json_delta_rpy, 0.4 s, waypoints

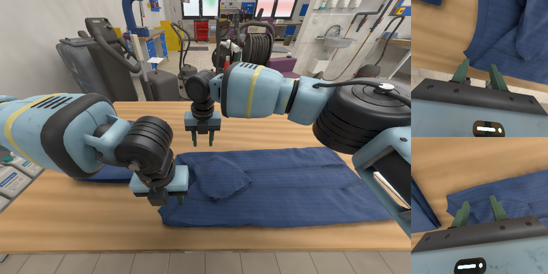R 577 9 85, 0 0 -100, 3 -100 0, 46. L 373 93 72, 0 0 -100, 3 -100 0, 46. Base. Head 0 42. Camera 217 0 436, 74 0 -67, 0 -100 0

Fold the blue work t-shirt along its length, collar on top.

{"right": {"position": {"x": -8.1, "y": 69.3, "z": -31.3}, "rotation": {"roll": 0.2, "pitch": 0.0, "yaw": 0.0}}, "left": {"position": {"x": -21.5, "y": -12.5, "z": -18.0}, "rotation": {"roll": -0.1, "pitch": 0.0, "yaw": 0.0}}, "base": {"forward": -0.2, "left": -0.1, "turn_left": 0.0}}
